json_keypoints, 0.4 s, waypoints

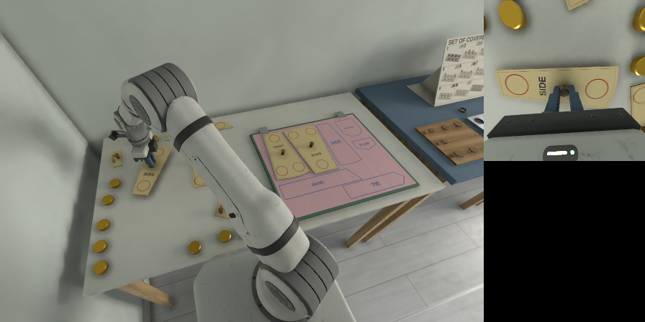R 606 323 36, -1 0 -100, 97 -23 -1, 17. Base. Camera -3 129 717, 60 -17 -78, -28 -96 0
{"arm": {"points": [607.3, 322.4, 155.9, 588.0, 326.9, 36.1, 623.9, 318.4, 35.7]}, "base": [0.0, 0.0, 0.000]}

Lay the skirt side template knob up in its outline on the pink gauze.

{"arm": {"points": [608.4, 290.7, 185.9, 591.3, 296.7, 66.1, 623.3, 285.4, 65.8]}, "base": [0.5, 0.0, 0.000]}
